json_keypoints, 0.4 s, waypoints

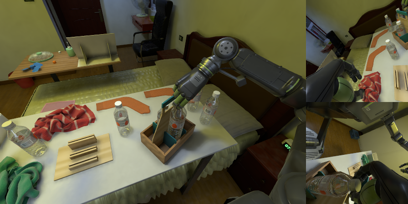R 412 -249 1089, 36 21 -91, -51 86 0, 19, tips 14 28 124, 24 65 125, 6 59 125, -10 43 56, -22 42 51. L 562 341 1219, 9 -9 -99, -62 78 -13, 23, tips 15 -28 124, 24 -65 126, 6 -66 126, -10 -41 66, -22 -39 59. Base. Camera 101 -28 1433, 69 -25 -68, -34 -94 0
{"right": {"points": [368.0, -274.3, 1198.2, 421.6, -265.5, 1089.4, 401.6, -231.8, 1089.3], "thumb": [14.2, 27.7, 124.2], "index": [23.8, 64.9, 125.1], "middle": [5.8, 58.9, 125.3], "ring": [-9.8, 43.3, 56.1], "little": [-22.2, 41.6, 50.9]}, "left": {"points": [551.8, 352.1, 1338.1, 548.9, 357.7, 1216.3, 575.3, 324.4, 1221.7], "thumb": [14.9, -28.0, 124.1], "index": [24.0, -65.5, 125.6], "middle": [6.5, -66.3, 125.5], "ring": [-9.7, -40.7, 65.7], "little": [-21.6, -38.9, 59.5]}, "base": [0.0, 0.0, 0.000]}

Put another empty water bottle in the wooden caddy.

{"right": {"points": [369.1, -274.5, 1141.8, 419.1, -259.5, 1033.1, 406.6, -238.4, 1033.0], "thumb": [15.3, 35.9, 123.1], "index": [23.1, 60.2, 124.5], "middle": [5.6, 55.2, 123.4], "ring": [-9.9, 43.4, 56.0], "little": [-21.9, 41.6, 50.8]}, "left": {"points": [552.5, 352.4, 1337.6, 549.5, 357.9, 1215.9, 576.0, 324.5, 1221.3], "thumb": [14.9, -27.9, 124.0], "middle": [6.4, -66.4, 125.0], "ring": [-9.8, -40.8, 65.5], "little": [-21.4, -38.8, 59.4]}, "base": [0.1, 0.0, 0.000]}
